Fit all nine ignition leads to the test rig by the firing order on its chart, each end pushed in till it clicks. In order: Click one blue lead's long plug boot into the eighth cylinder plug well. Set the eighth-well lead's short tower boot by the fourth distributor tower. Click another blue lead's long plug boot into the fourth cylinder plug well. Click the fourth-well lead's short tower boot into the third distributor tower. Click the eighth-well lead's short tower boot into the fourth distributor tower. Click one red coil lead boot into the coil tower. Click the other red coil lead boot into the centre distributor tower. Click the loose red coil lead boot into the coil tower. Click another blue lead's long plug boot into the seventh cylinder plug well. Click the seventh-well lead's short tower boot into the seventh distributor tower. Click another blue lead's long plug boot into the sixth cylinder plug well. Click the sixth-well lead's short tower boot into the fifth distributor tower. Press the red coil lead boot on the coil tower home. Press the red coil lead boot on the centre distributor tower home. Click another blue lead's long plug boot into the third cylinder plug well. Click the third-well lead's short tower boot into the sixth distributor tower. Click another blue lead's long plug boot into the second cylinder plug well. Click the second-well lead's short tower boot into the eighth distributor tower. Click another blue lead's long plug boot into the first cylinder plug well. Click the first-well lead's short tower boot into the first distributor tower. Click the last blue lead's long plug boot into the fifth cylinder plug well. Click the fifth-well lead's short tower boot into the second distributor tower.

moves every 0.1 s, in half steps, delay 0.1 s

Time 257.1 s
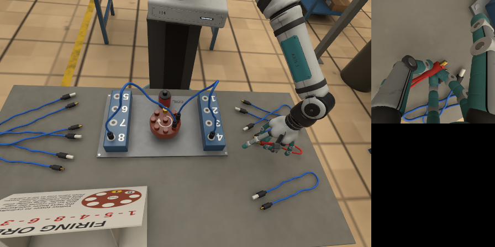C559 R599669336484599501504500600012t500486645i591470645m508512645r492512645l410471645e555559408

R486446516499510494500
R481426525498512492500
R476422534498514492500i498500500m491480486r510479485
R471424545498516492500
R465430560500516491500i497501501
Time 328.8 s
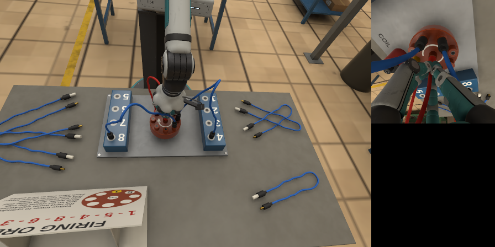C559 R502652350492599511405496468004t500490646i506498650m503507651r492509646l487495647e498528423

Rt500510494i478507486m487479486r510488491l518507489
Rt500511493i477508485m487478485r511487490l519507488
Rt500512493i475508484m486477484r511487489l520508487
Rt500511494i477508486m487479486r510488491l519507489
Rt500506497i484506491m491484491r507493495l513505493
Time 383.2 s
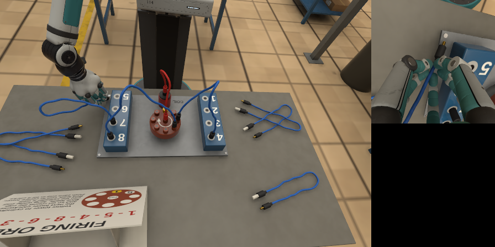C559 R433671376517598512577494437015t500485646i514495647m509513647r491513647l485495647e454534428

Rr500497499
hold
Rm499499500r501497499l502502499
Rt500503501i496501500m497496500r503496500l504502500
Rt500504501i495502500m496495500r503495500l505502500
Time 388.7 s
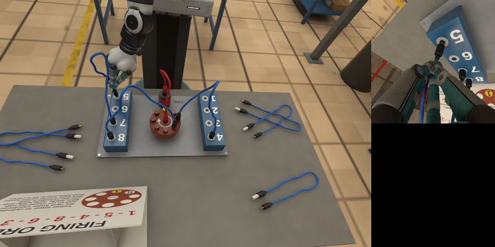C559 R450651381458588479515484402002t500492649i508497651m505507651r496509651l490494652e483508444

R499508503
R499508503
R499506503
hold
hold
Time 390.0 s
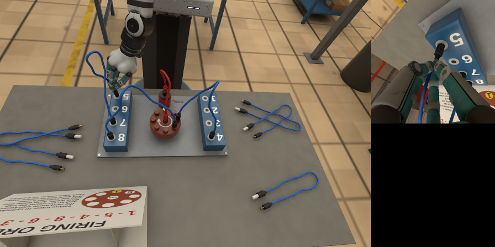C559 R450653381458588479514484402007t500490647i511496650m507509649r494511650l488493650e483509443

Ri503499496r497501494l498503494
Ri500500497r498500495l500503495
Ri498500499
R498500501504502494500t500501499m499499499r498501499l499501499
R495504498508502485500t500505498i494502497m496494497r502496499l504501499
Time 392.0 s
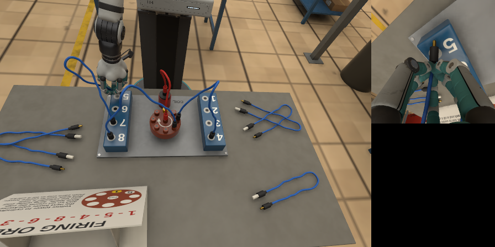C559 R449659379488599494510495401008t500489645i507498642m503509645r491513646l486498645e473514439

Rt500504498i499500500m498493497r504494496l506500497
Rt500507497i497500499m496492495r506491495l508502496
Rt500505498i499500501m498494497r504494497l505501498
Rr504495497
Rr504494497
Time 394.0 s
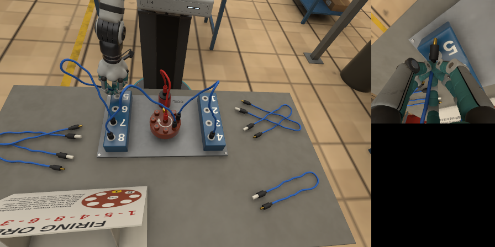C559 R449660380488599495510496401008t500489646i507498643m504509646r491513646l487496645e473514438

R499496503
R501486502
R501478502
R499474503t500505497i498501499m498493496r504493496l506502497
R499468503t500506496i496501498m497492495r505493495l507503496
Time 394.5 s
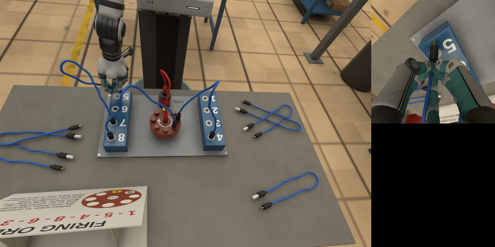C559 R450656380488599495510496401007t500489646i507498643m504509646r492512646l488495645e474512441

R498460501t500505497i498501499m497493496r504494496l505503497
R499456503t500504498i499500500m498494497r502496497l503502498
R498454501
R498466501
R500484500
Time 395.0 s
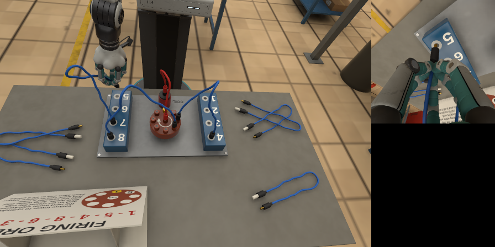C559 R449646380488599494510496401007t500490646i507498643m504509646r492512646l488495645e476507447

hold
hold
hold
hold
R518492491496494502500
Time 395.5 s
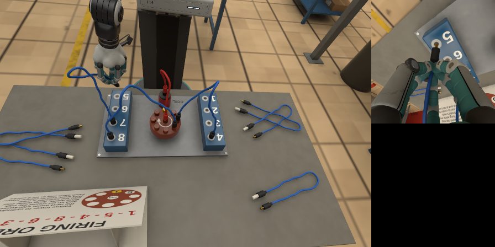C559 R449645380488599495510496401007t500490646i507498643m504509646r492512646l488495645e476507448

R539486479492490502500
R552482470492486502500
R556482468490484503500
R557484466489482501500
R557486466489482501500
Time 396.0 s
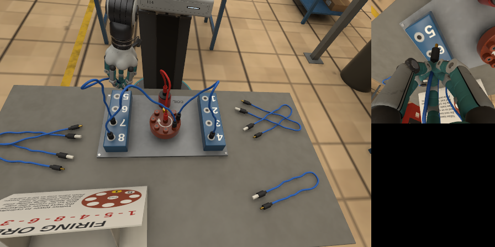C559 R463641371487598485524488404007t500490646i507498643m504509646r492512646l488495645e483505449

R554488465489484501500
R552490466490484503500
R549494467492484502500
R546498466491486500500
R546498466491486500500
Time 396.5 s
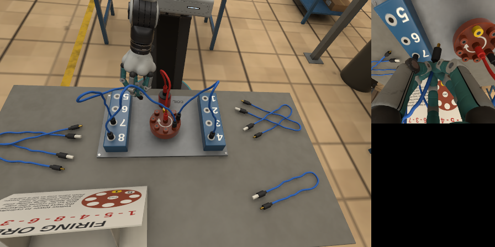C559 R478640361488596475538481410007t500490646i508498643m504509646r492511646l488495645e488506447

R546498466489486501500
R542500468492486502500
R538500473492488502500
R522498485
R505498497497498499500
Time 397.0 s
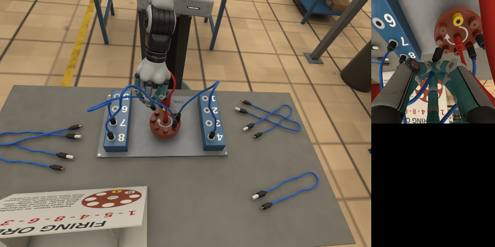C559 R488640353490594467548476416007t500490646i508498644m504509646r492511646l488495645e492508444

hold
hold
hold
hold
hold
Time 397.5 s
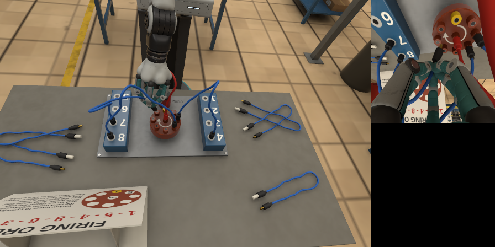C559 R488640352491594467548475416007t500490646i508498644m504509646r492511646l488495645e492508444

R495498503
hold
hold
R499498503
hold
R499498503501498497500t500506497i495501497m495491494r506492495l507504496
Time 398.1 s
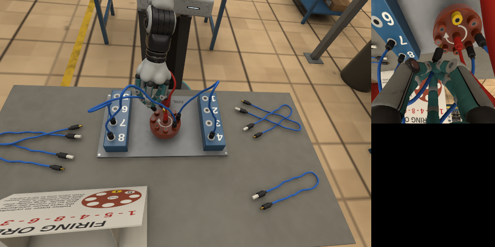C559 R488640353491594467548475416007t500490646i508498644m504509646r492511646l488495645e492507444

R496498502498494492500t500508495i492502495m494489492r507490493l510504494
R494498501497490488500m494488492
R494498501495488489500
R496498500493488490500l509505495
R496498502490488494500
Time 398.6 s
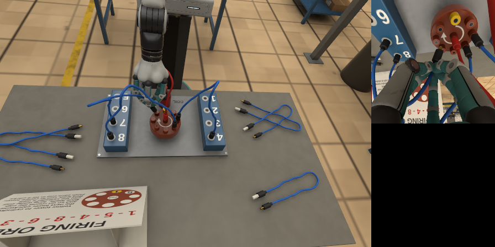C559 R488640352501593464552469420005t500491645i508498643m504508646r493510645l490495644e489507445

R495498503488486499500
R496498502488484503500
R498498501489482505500
R498500501491482509500
R498500501491482513500
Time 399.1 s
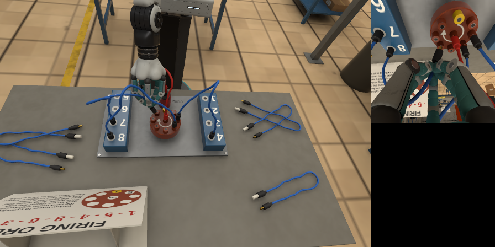C559 R487640352505590456563463432005t500491645i508498643m504508646r493510645l490495644e487506446

R501500502489482514500
R501500502490482516500
R501500502493484517500
R503500501493484517500
R503502501492484515500
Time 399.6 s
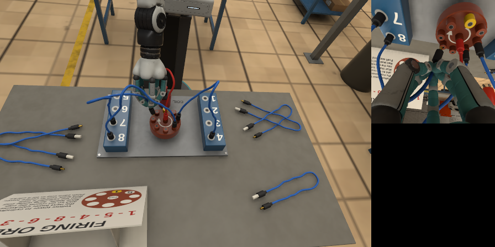C559 R488640351500586449578468447005t500491645i508498643m504508646r493510645l490495644e489506446

R503502501494486514500
R504500503494486514500
R502500504495488513500
R501500502497490512500
R501502502497490512500
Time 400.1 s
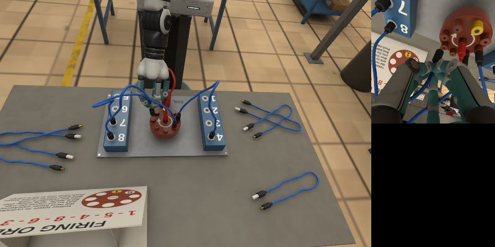C559 R489641351496583444588477459005t500491645i508498643m504508646r493510645l490495644e491506446

R502502504496490511500
R504500503496492511500
R503498501497494508500
R501500502498496505500
hold
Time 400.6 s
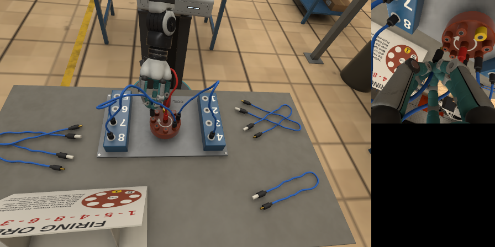C559 R490641351493581442593484467005t500491645i508498643m504508646r493510645l490495644e492507445

hold
hold
R498504505
R500510509
R501514511
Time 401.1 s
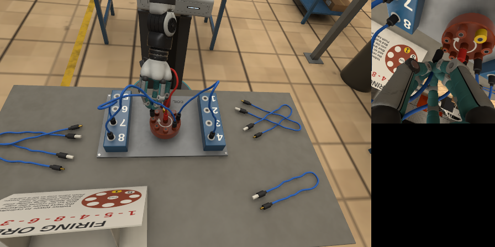C559 R490642351493581442593485467005t500491645i508498643m504508646r493510645l490495644e492507445

R501512511
R500506509
hold
hold
R498500501
hold
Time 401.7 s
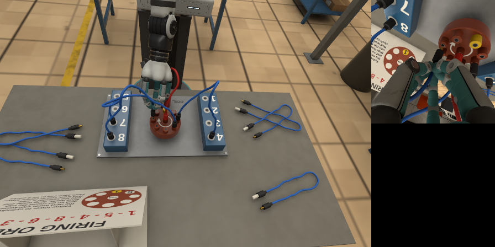C559 R490645353493581442593485467005t500491645i508498643m504508646r493510645l490495644e492508444

hold
hold
R497502504
R497506504
R499508503
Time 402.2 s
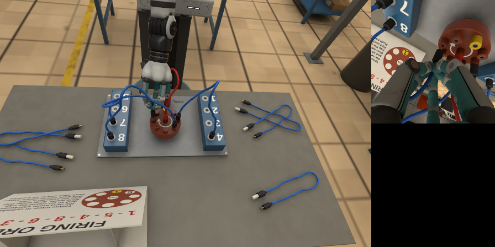C559 R490646353493581442593485467005t500491645i508498643m504508646r493510645l490495644e492508443

R498508501
hold
hold
hold
R498502501
R499506498
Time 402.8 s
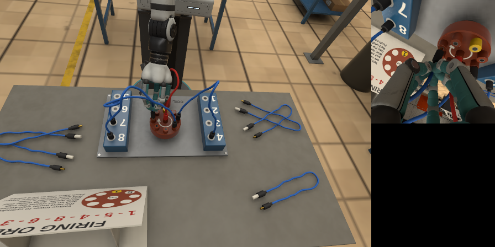C559 R490647353493581442593485467005t500491645i508498643m504508646r493510645l490495644e492509442

R500508500
R499510503t500510494i489503493m492486490r508489492l511506493
Rt500512493i486504491m490484488r510487490l514507491
Rt500514492i484505489m489482486r511484488l517508489
Rt500515490i482505487m487480483r513482485l519508486
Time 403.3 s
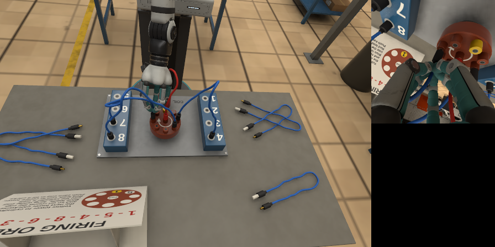C559 R490649352493581442593485467004t500491645i507499643m504509646r493510645l490495644e492510441

Rt500517488i479506484m486477480r514480483l521509484
Rt500518487i478506483m485476479r515479481l523510482
R499506503
R499508503l522510483
R499512503
R499514503
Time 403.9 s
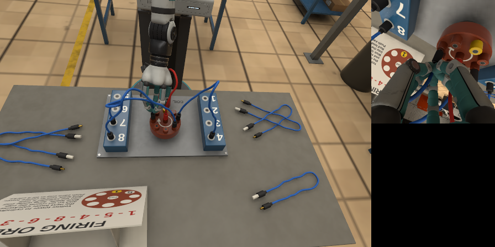C559 R490649352493581441593485467004t500492645i507499643m504509645r493510645l490495644e492511440

R499516503
R499516503
R499514503
hold
Rr515479482
hold
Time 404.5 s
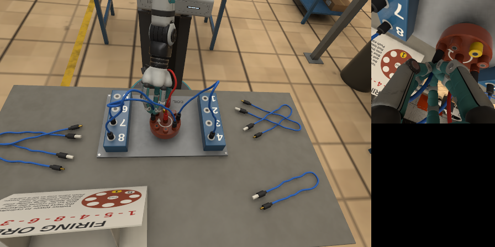C559 R490651352493581441593485467004t500492645i506499643m504509645r493510645l490495644e492511439

hold
R497506504
R497502504
R499498503
R499496503
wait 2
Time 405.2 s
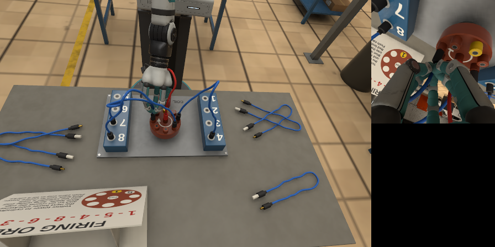C559 R490650352493581442593485467004t500491645i506499643m504509645r493510645l490495644e492511440

Rt500515490i482505487m487479483r513482485l519508486
Rt500508493i490502492m492486488r509488490l512506491
Rt500494499i506497500m503501497r499501498l497501499
Rt500484502i517494504m510511501r493510502l487498503
Rt500483503i519493505m512513502r491512503l485497504
Rt500489502i514495504r493510503l485497503
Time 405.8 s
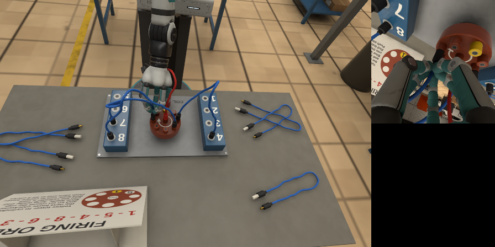C559 R490650352493581442593485467020t500481646i516495644m509514645r489515645l483494645e492511440

Ri506498501m504505501r497505500l489498501
Rr499501500
hold
hold
R497496504l500500501
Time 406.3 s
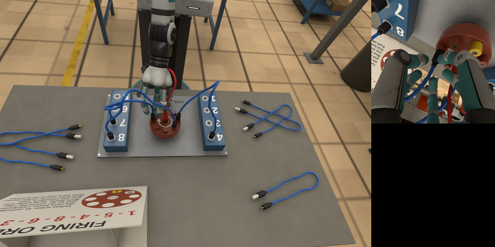C559 R490650352493581442593485467036t500474647i525492646m515521646r484521647l471491647e492511440

R496490511l501501500
R495482518l502501500
R491476527l503501500
R488476535l503501500
R485476538l503501500
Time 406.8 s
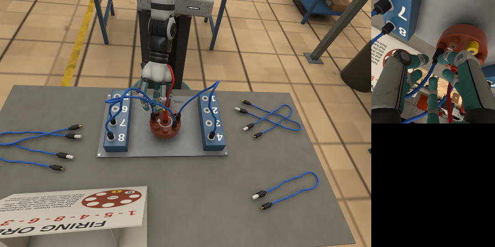C559 R489646357493581441593485467036t500474647i525492646m515521646r484521647l473492647e492507445

R479476539
R467474538
R456472537
R452466534503498496500
R459462534
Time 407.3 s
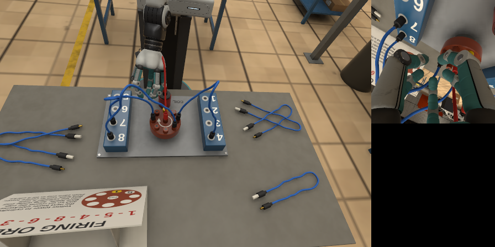C559 R480643365489580441593488466036t500474647i525492646m515521646r484521647l475492647e488503452

R478462524
hold
hold
R495464516
hold
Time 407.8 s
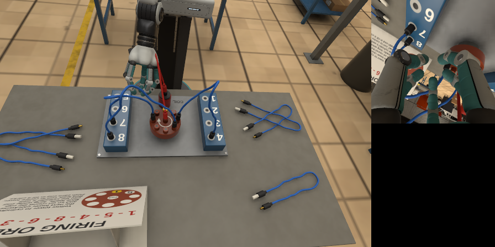C559 R477643367489579439594488468036t500474647i525492646m515521646r484521647l475492647e487502454

hold
hold
hold
hold
R476462523510510488500
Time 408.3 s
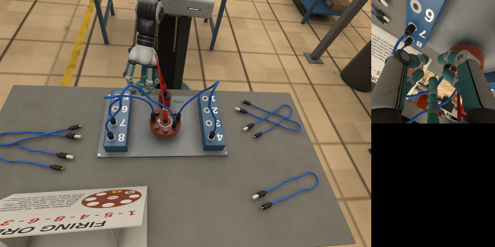C559 R477643367490579439594488468036t500474647i525492646m515521646r484521647l475492647e487502454

R459458534513522485500
R450454540511528477500
R459456534511530468500
R457484512524534462500
R453492501539538452500
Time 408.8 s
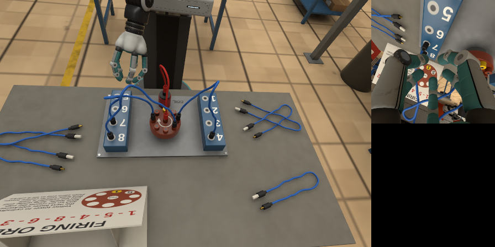C559 R462637377485584448581480444036t500474647i525492646m515521646r484521647l475492647e482499462

R442490504533542459500
R427492511518546473500
R419500513515550481500
R419504506520550481500
R420506495525548483500
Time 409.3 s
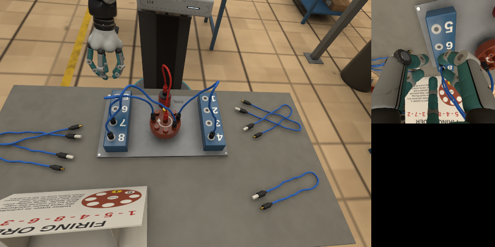C559 R444637379496596473542478412036t500474647i525492646m515521646r484521647l475492647e473502457

R423508489524544486500
R429510486523540489500
R434512483521536492500
R442512482518532496500
R453510481514526497500
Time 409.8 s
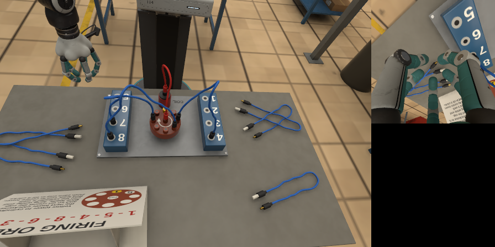C559 R424640376502600496502496400036t500474647i525492646m515521646r484521647l475492647e461513445

R470506488510516497500
hold
hold
hold
hold
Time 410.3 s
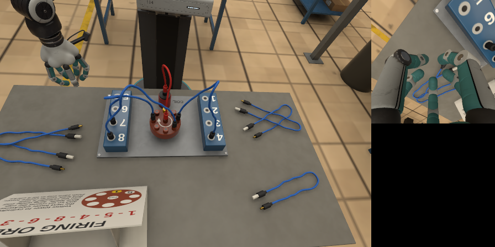C559 R419642374503600502492502400036t500474647i525492646m515521646r484521647l475492647e459516442

hold
hold
R502496499
hold
R503498501
hold
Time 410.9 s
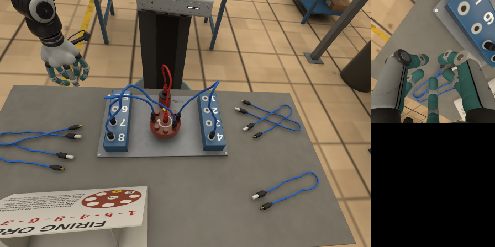C559 R419641373503600502493502400036t500474647i525492646m515521646r484521647l475492647e459516442

hold
Rt500499500i501499501m501501500r500501500l498499500
Rt500488504i513495504m507510504r493510504l482494505
Rt500469506i541486506m520528506r480528506l454485504
Rt500449502i573476490m530541502r469542502l435478494
Rt500453497i565479484m530541496r471540496l433478479
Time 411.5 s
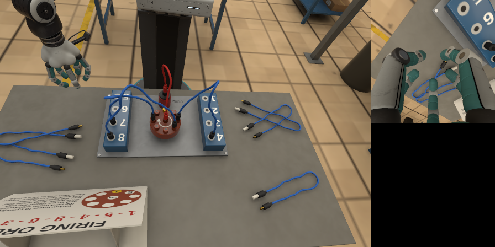C559 R419642373503600502493502400079t500452652i551483653m528538652r472539652l446483653e459516442

Rt500469494i542487482r481527493
Rt500484495i517495490l478493486
Ri512496490r496505498l490497492
Rt500496499i508497493
Rt500501500
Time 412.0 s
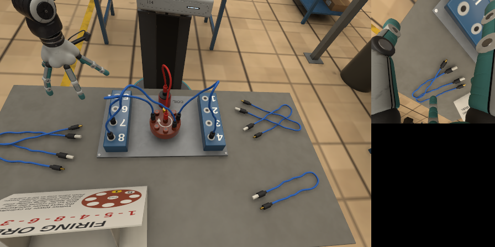C559 R419641373503600502493502400158t500410647i607465634m552572647r448572647l390464632e459516442

R499502498t500508500m499498500r502498500
R494518483t500512500i501500499m497496500r504495500
R489536463499500503500t500512500m495493500r505493500
R482552444t500509500m494492500r506492500
R478564433t500506500m494492500r506492500
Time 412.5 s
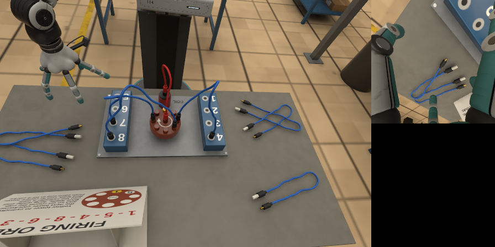C559 R417647367502600502492502400145t500422647i613463629m548566647r452566647l388464630e456524435

R477570426496500502500t500504500m494492500r506491500
R476570425t500504500m494492500r506491500
R477568426497502504500t500505500m494492500r506491500
R478564433t500506500m494492500r506491500
R484552445t500507500m494491500r506491500
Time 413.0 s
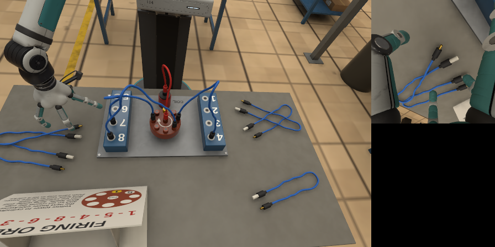C559 R411667347501600501492501400118t500431647i613463629m539554647r461553647l388464630e451551420

R489534463496500502500t500507500m494491500r507491500
R496514482t500508500m493491500r507491500
Rt500508500m493491500r507491500
Rt500508500m493491500r507491500
Rt500508500m493491500r507491500
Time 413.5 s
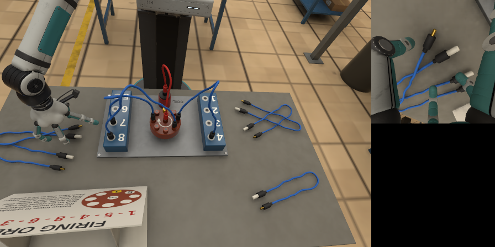C559 R409673340500600500492500400088t500443647i613463629m529541647r471540647l388464630e450559418

Rt500509500m493491500r507490500
Rt500510500m493490500r507490500
Rt500511500m493490500r507490500
Rt500511499m493490499r507490499
Rt500511499m493490499
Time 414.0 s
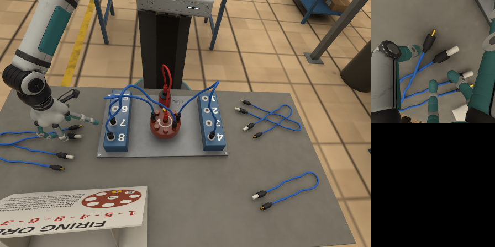C559 R409673340500600500492500400055t500458647i613463629m519527647r481525647l388464630e450559418

Rt500511500m496495500r504495500
Rt500511500m497496500r503496500
Rt500511500m498497500
Rt500501499m498497499r502497499
Rt500507497i497501503m494492496r505493496l503501503
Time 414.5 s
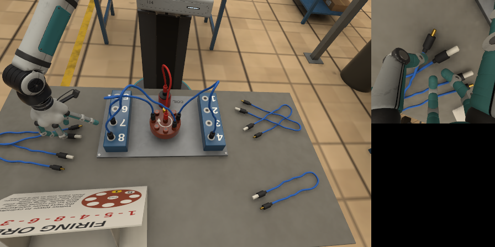C559 R409673340500600500492500400031t500475646i613463629m513518647r487518647l388464630e450559418

R506504499t500502501i501500500m500499500r500499500l500500499
R517514494500502500500m501501501r499501501
R524524490500504500500t500501502i501500499r498503502
R519526493l496499496
R510524497l496498496
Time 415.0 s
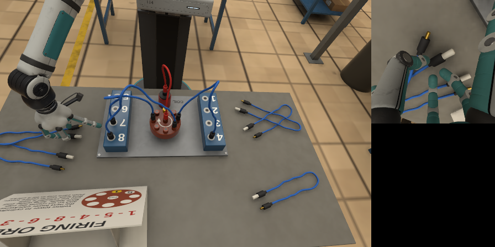C559 R412678338500600500490500401027t500477647i612464630m512517646r488517646l391465633e451562416

R504524500i502499498
R503518501
Rl497499497
R501500502i501500499
hold
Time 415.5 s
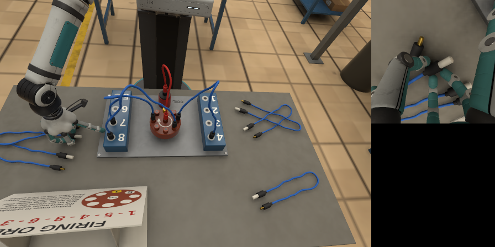C559 R413682338500600500490500401026t500478647i613463629m512517647r488517647l389464631e451565415

hold
Rt500504500m498498500r502498500l498500498
Rt500506500m497496500r504495500
Rt500506500r503496500
Rt500502500m497496500r503495500
